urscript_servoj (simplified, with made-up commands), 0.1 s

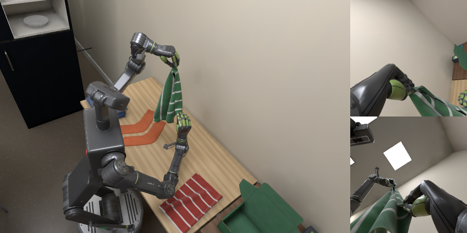R joints 49 12 -65 79 38 71 36, 446 67 1231, 1 82 58, 0 -58 82, 0, tips 14 39 125, 22 50 126, 5 48 126, -13 47 122, -28 48 109. L joints 116 38 -36 99 75 -99 26, 415 163 1504, 57 -16 -81, -69 45 -57, 0, tips 14 -39 125, 22 -49 125, 4 -48 126, -13 -47 122, -28 -49 109. Torso joints 470. Base. Camera -4 -795 2217, 31 62 -72, 94 -31 14
right: servoj([0.8539, 0.2125, -1.1315, 1.3802, 0.6589, 1.2443, 0.6225])
right: rq_move(255)
right: set_thumb([0.014, 0.039, 0.125])
right: set_index([0.022, 0.050, 0.126])
right: set_middle([0.005, 0.048, 0.126])
right: set_ring([-0.013, 0.047, 0.122])
right: set_little([-0.028, 0.048, 0.109])
left: servoj([2.0244, 0.6557, -0.6220, 1.7303, 1.3141, -1.7267, 0.4521])
left: rq_move(255)
left: set_thumb([0.014, -0.039, 0.125])
left: set_index([0.022, -0.049, 0.125])
left: set_middle([0.004, -0.048, 0.126])
left: set_ring([-0.013, -0.047, 0.122])
left: set_little([-0.028, -0.049, 0.109])
set_torso([0.470])
set_base([0.000, 0.000, 0.0000])

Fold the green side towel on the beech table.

right: servoj([0.8698, 0.3427, -1.1214, 1.5277, 0.6613, 1.0941, 0.5916])
right: set_thumb([0.021, 0.079, 0.102])
right: set_index([0.018, 0.026, 0.114])
right: set_middle([0.005, 0.036, 0.119])
right: set_ring([-0.013, 0.048, 0.122])
right: set_little([-0.027, 0.048, 0.109])
left: servoj([2.0157, 0.6676, -0.6158, 1.7305, 1.3186, -1.7231, 0.4400])
left: set_thumb([0.021, -0.079, 0.102])
left: set_index([0.018, -0.027, 0.114])
left: set_middle([0.006, -0.036, 0.119])
left: set_ring([-0.013, -0.048, 0.122])
set_base([0.000, 0.000, 0.0001])
